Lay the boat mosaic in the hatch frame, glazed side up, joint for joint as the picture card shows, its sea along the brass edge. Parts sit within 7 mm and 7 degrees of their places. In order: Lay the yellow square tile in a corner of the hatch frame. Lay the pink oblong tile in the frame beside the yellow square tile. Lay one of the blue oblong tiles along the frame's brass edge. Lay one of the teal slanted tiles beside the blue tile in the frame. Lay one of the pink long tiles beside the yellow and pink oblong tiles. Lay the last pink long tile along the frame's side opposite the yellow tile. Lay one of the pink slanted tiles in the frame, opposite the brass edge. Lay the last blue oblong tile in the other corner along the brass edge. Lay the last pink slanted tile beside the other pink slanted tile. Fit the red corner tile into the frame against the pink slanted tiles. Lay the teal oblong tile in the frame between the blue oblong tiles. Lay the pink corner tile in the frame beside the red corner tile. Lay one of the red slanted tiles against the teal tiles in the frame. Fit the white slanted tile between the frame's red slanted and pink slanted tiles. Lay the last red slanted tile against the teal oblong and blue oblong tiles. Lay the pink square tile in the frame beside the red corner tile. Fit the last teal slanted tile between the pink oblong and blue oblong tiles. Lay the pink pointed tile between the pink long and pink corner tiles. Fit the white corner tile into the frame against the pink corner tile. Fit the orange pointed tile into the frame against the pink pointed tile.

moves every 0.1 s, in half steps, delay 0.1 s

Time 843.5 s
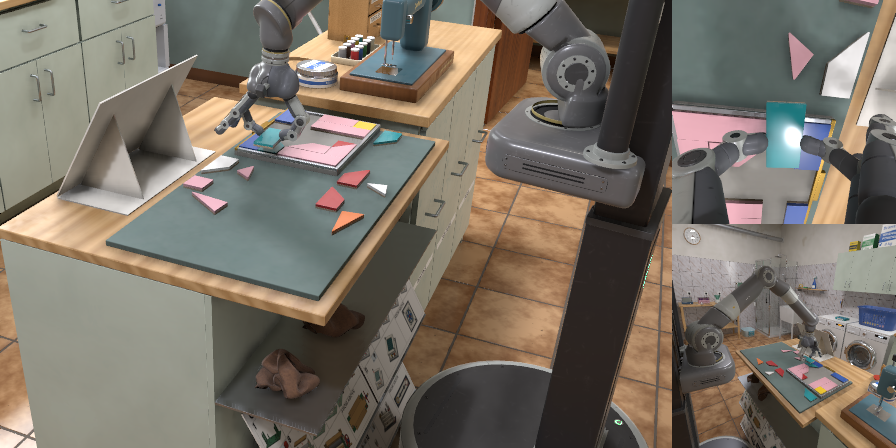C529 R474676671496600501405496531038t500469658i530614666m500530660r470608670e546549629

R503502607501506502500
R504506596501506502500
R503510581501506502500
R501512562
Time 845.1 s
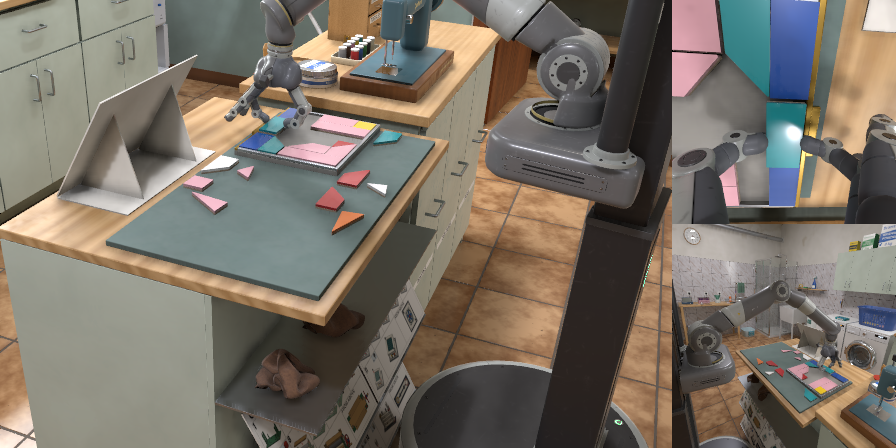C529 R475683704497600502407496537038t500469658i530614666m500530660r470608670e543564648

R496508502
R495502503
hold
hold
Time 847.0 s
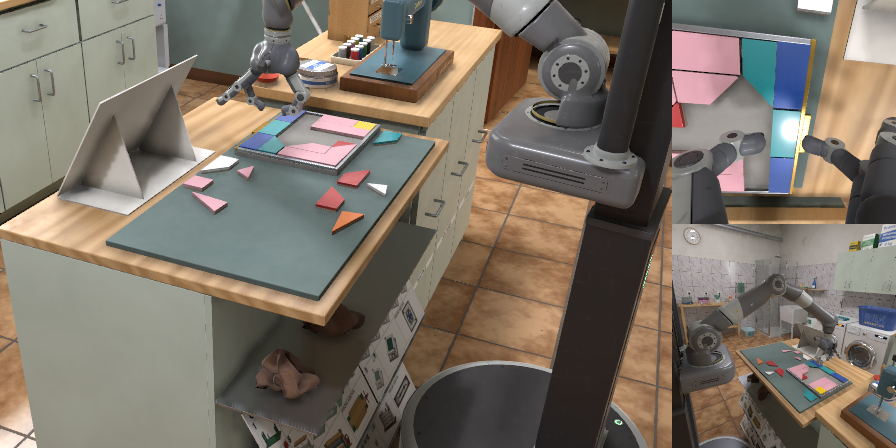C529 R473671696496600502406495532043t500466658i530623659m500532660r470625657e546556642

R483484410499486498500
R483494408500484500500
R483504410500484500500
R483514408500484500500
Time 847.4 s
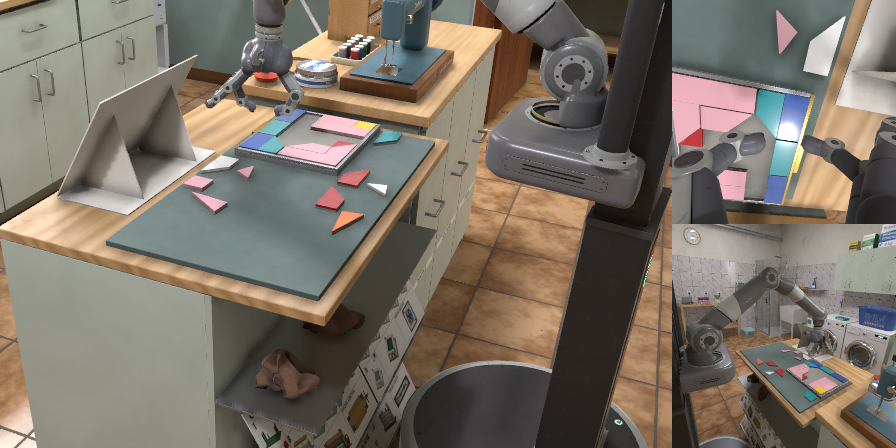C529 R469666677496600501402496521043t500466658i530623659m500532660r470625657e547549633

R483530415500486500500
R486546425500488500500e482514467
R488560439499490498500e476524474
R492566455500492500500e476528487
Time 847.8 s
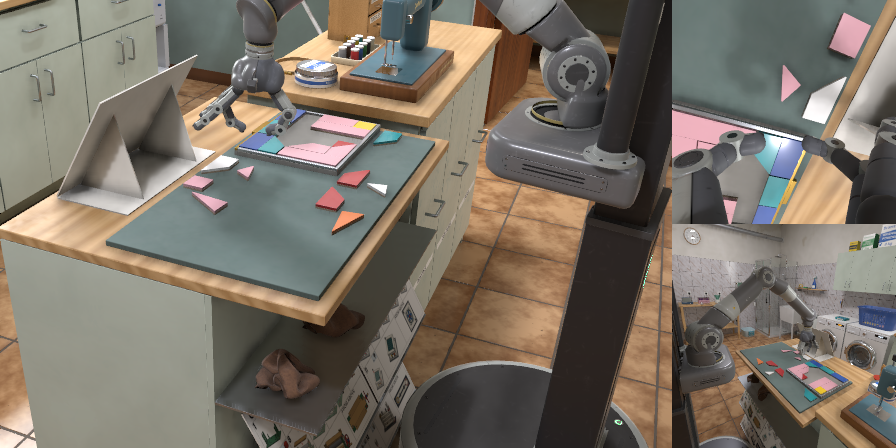C529 R466672658496600501401495511043t500466658i530623659m500532660r470625657e545549625

R495552476498494501500e482522495
R500524491498498501500e493510499
hold
hold
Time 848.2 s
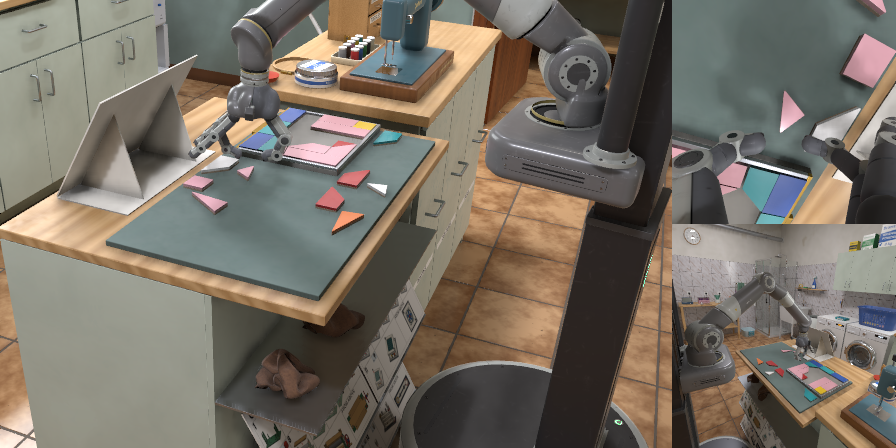C529 R464683652496600500400496506043t500466658i530623659m500532660r470625657e541554623

hold
R492500488500502500500t500506500m500495500
R485498474500506500500
R483500468500508500500m500495500
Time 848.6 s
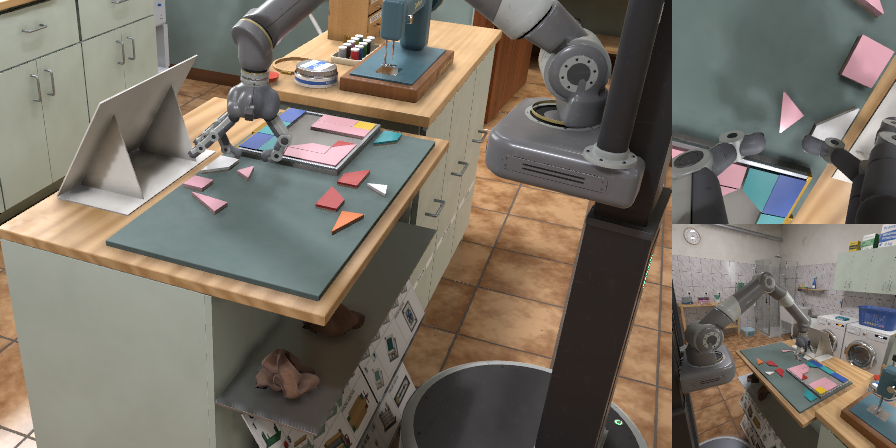C529 R464683651496600500400496507042t500466658i530623659m500531660r470625657e541554622

R486500471500506500500t500502500i500501499m500497499
R492500484500504500500t500506497i500499501m500489495r500497503
Rt500499500i500502498m500497499r500499500
R500500500t500505498i500499500m500491497r500497502
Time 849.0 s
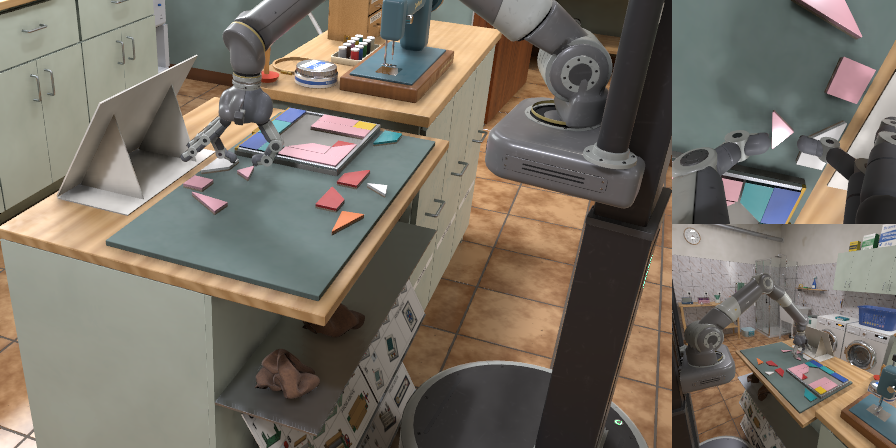C529 R461683645496600501401496512030t500472657i530622659m500525659r470624657e539556619

Rt500499502i500503497m500505503r500502498
R500502500i500504496
R500512500t500498501i500505496
R501524502i500505496
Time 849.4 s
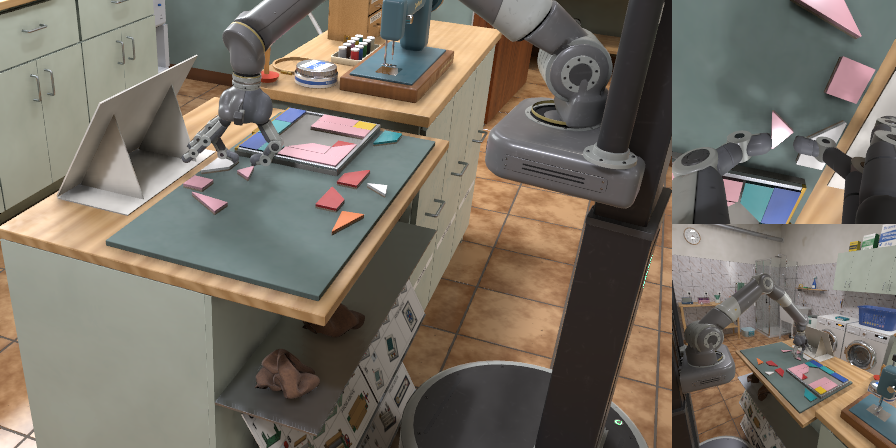C529 R461683645496600500401496512027t500473658i530620661m500523659r470624657e539556619

R501526502i500504496
R500518500i500502498
Ri500502498
hold
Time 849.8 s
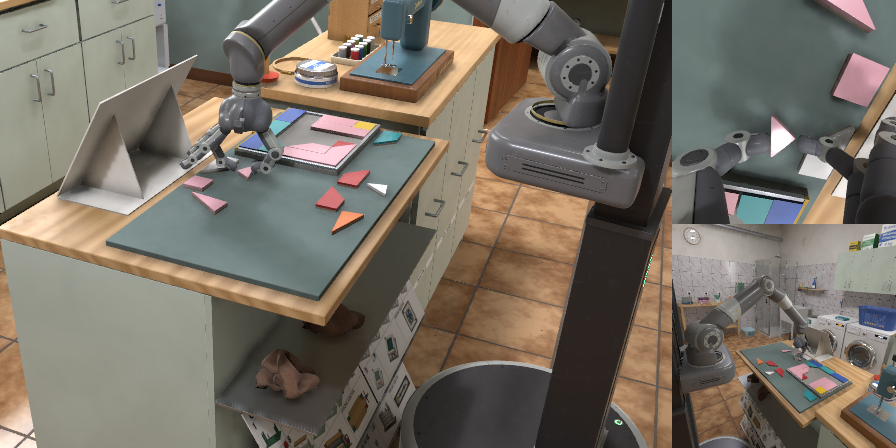C529 R461688645496600500401496512031t500472658i530622659m500526660r470625657e538558619

hold
Rt500509500i500502498m500492500
Rt500501500m500498499r500499501
Rt500501500i500499500m500498499r500495504
Ri500502498m500498499r500499500
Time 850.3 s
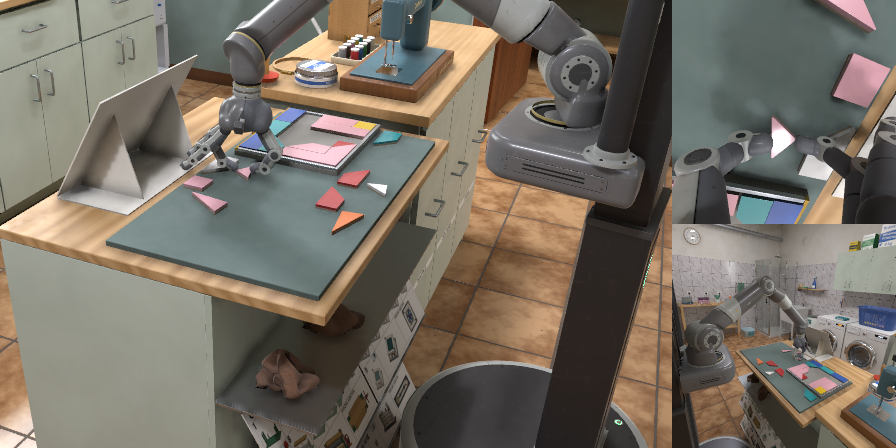C529 R461688645496600500401496512025t500475658i530622659m500523660r470625657e538558619

Rt500501499i500501499m500497499r500497503
Ri500501499m500497500r500496504
Rt500501500i500505495m500499500r500502499
Ri500503497m500498500r500499500
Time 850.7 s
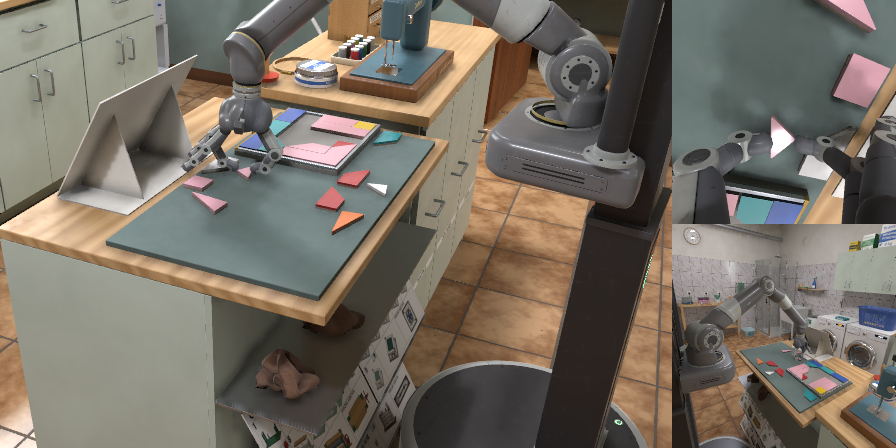C529 R461688645496600500401496512025t500474658i530619662m500522660r470622660e538558619

Rt500502499i500502498m500498499r500499500
Ri500501499r500498502
hold
R500498500i500502498r500502498
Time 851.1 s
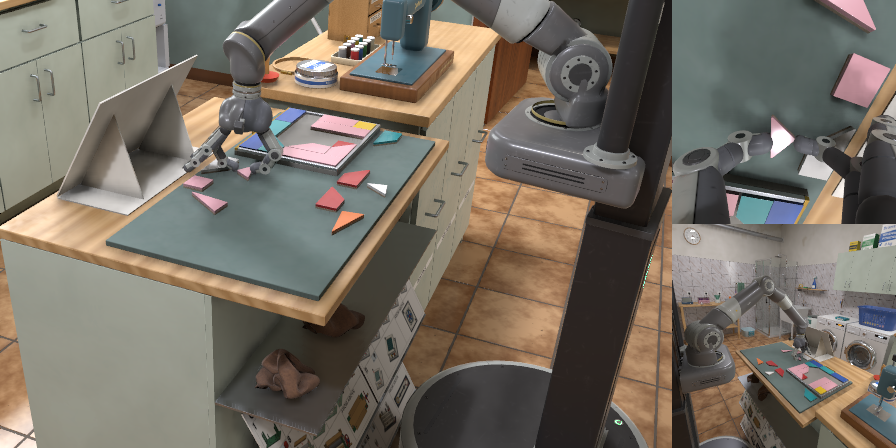C529 R461688645496600500401496512025t500474658i530616664m500522660r470616664e538558619

R500496500
R500496500
R500496500
R500494500
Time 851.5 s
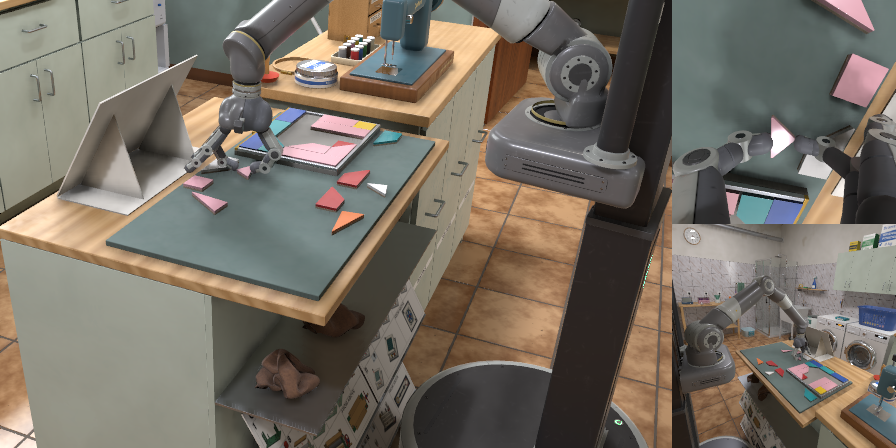C529 R461687645496600500401496512025t500474658i530613666m500522660r470614666e538558619

R504484505500496500500
R511468510500486500500
R522456518500472500500
R533458526500460500500
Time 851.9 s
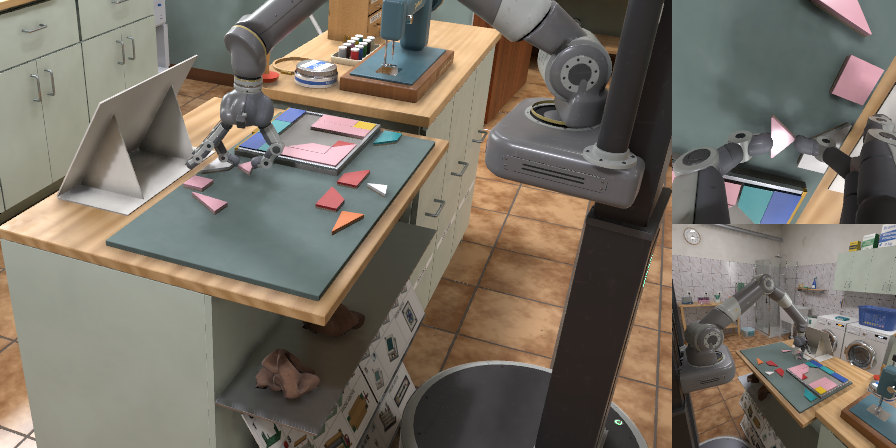C529 R462684646496600500400496507025t500474658i530613667m500522660r470613667e540555620

R540468532500450500500
R547480537500440500500
R550490540499434498500
R551496542499434498500
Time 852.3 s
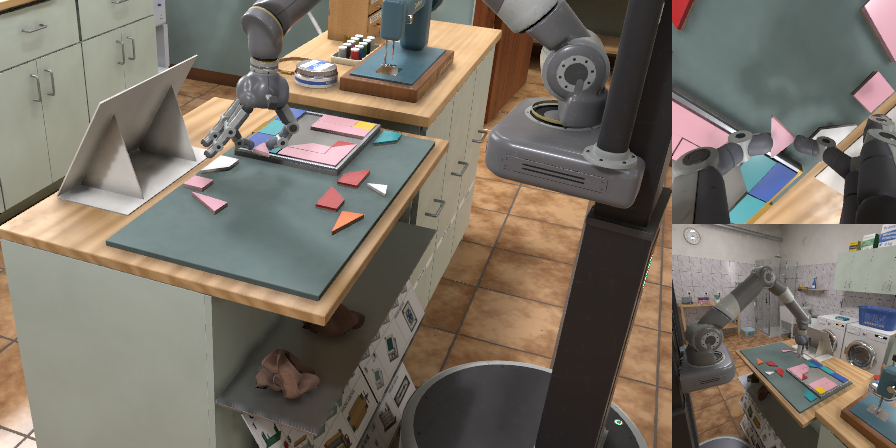C529 R470676653495600499405495469025t500474658i530613667m500522660r470613667e548547628

R549500541500436500500
R550500540500434500500
R551500542499434498500
R549500543499436498500
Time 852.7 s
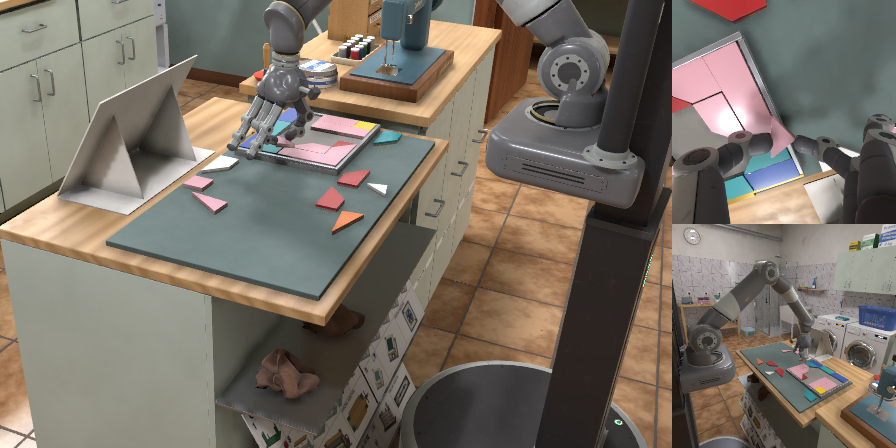C529 R482676662496600497433495426025t500474658i530613667m500522660r470613667e555543638

R550500540500436500500
R550500540500434500500
R550500540502434499500e528494531
R550504540502434499500e527494529
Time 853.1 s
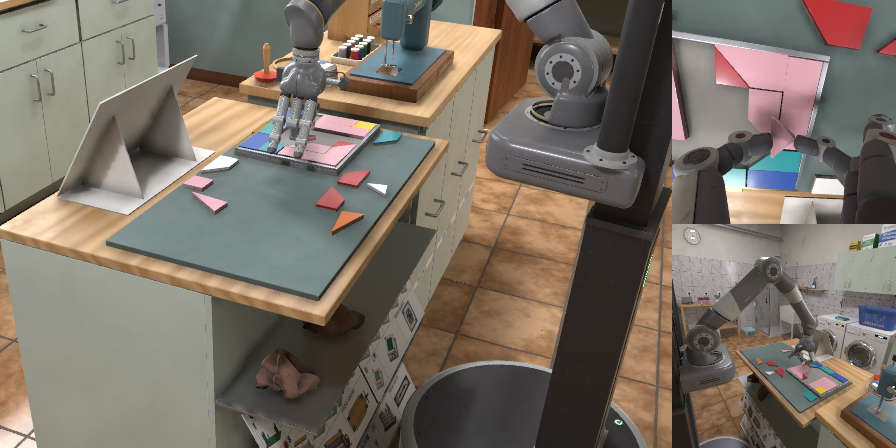C529 R493676671498600496477495403025t500474658i530613667m500522660r470613667e563541648

R547506537500438500500e526498532
R543508535499446498500
R534512528499458498500
R523514520500470500500
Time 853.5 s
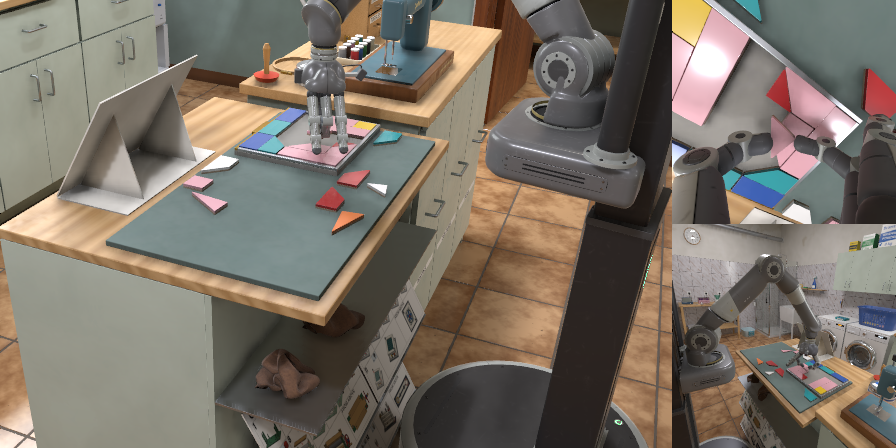C529 R503677679501600496525496403025t500474658i530613667m500522660r470613667e569540655

R514510511500480500500
R506504504
hold
hold
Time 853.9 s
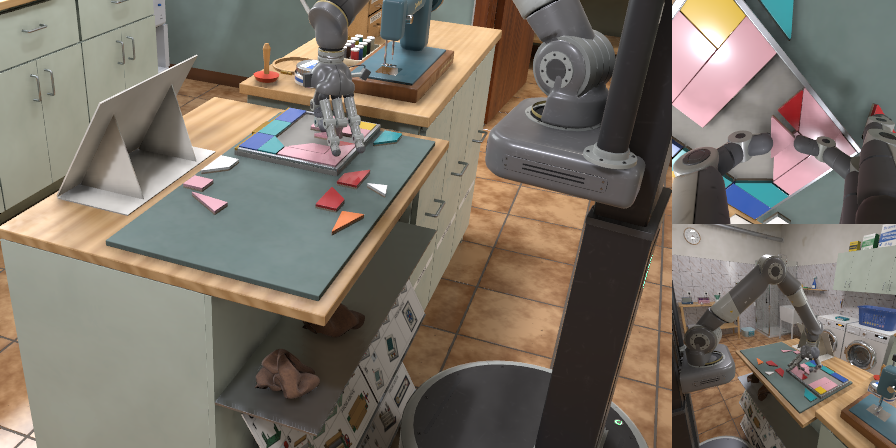C529 R507679682502600496540496409025t500474658i530613667m500522660r470613667e571540658

hold
R501506502497502499500
R501514502
R501516502497500499500
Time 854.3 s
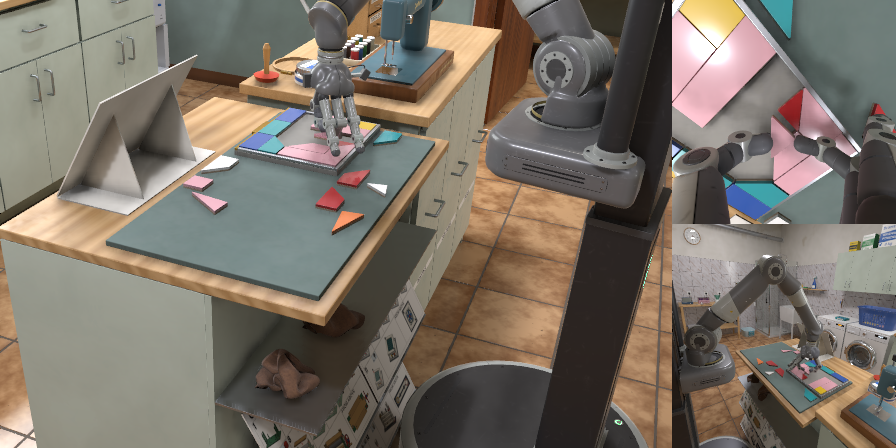C529 R507680682502600495539495408025t500474658i530613667m500522660r470613667e570541658

R500514500
R501514497
R501512497
R502506495
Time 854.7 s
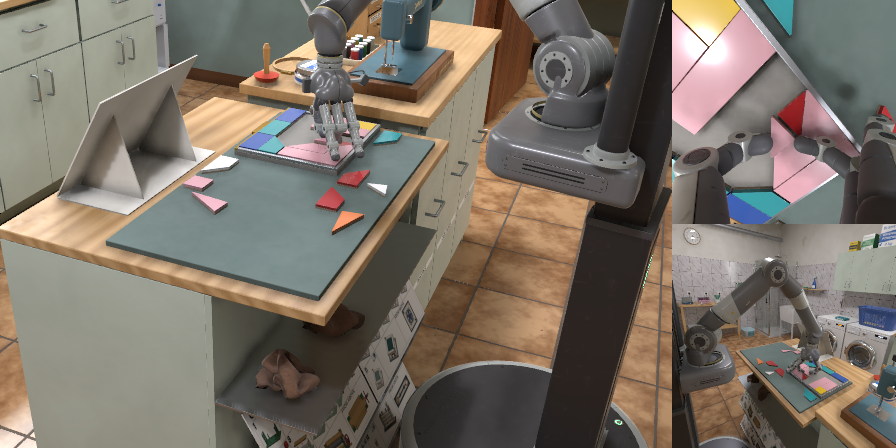C529 R507683682502600494539493408025t500474658i530613667m500522660r470613667e569543660

R503502492
R504500494
hold
hold
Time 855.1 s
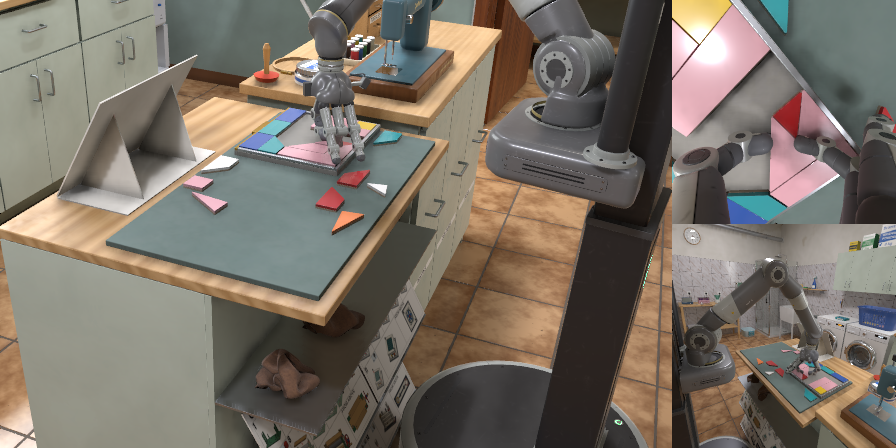C529 R508684681502600494539494408025t500474658i530613667m500522660r470613667e569543660

hold
Rt500501500i500503498m500498499r500503498
Rt500499500i500501500m500499500r500501500
Rt500498500m500502500
Rt500497500m500503500
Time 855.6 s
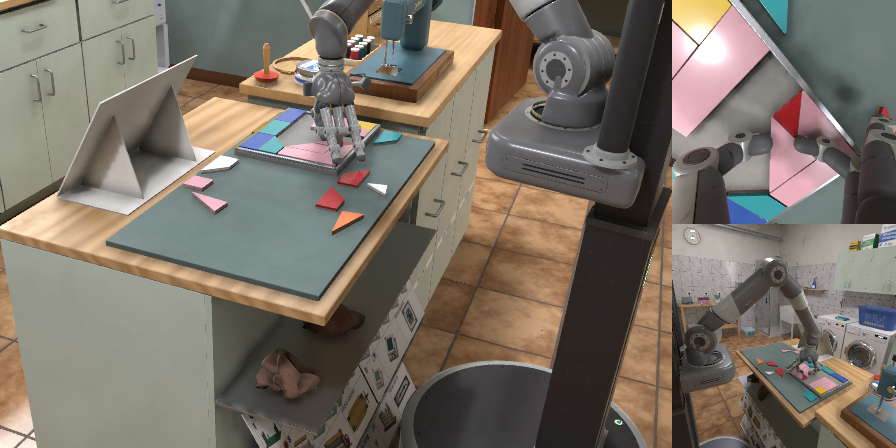C529 R508684681502600494539494408025t500474658i530614666m500522660r470614666e569543660

Rt500494500i500502498m500508500r500502498
Rt500493500i500507495m500509500r500507495
Rt500494500i500509493r500509493
Ri500508493r500508494
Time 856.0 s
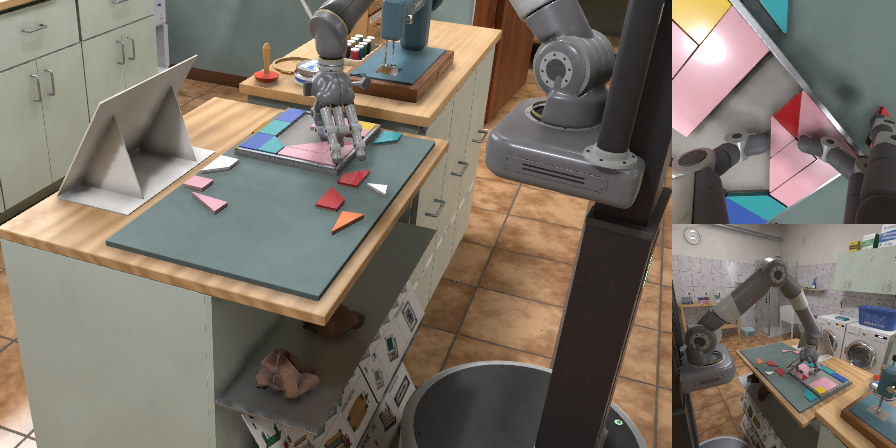C529 R508684681502600494539494408036t500469658i530615665m500528660r470615665e569543660

Ri500505495r500505496
Ri500503497
Rr500502498
hold
